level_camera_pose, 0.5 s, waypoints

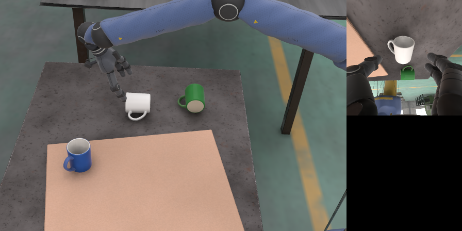R -141 1131 1394, 43 90 8, 0 -9 100, 115, tips 0 -69 177, 15 68 178, -15 68 179. Camera 1271, 3 68 73, 100 -4 0
R465783598543590508500491600115t500500500i500500500m500500500

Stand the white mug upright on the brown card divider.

R472800599542590508499491600100t500507500i500490500m500493500
